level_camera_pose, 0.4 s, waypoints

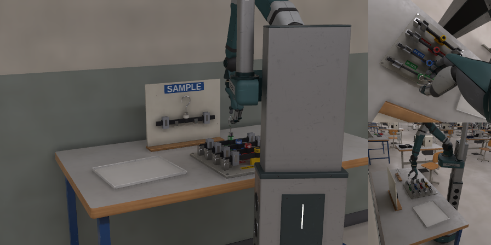R 205 423 1900, -15 80 58, 20 60 -77, 35, tips 15 22 124, 21 72 125, 4 72 125. Base. Camera 593, 0 23 97, 100 1 0
R551606725485580558520560423035t500500500i500500500m500500500 B500500500

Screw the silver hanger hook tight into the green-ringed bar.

R551607727485580558520560423025t500506500i500496500m500495500
